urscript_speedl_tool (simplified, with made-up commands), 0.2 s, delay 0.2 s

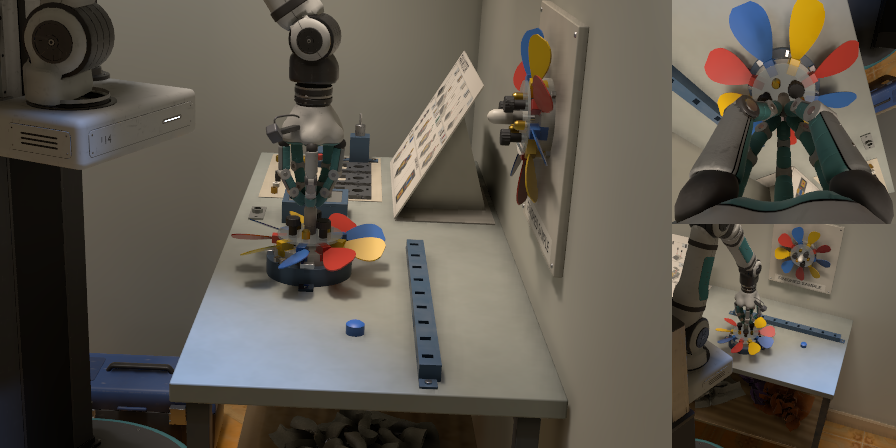R -25 482 1629, 0 100 0, -1 0 100, 13, tips 0 -18 147, 14 -5 148, 6 9 150, -9 12 148, -12 -3 150. Camera 614, 1 31 95, 100 -3 0

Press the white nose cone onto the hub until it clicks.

speedl(in_tool([0.070, 0.019, -0.182, 0.00, 0.00, 0.00]), a=5)
rq_move(175)
set_thumb([0.000, 0.000, 0.000])
set_index([0.000, 0.000, 0.000])
set_middle([0.000, 0.000, 0.000])
set_ring([0.000, 0.000, 0.000])
set_little([0.000, 0.000, 0.000])
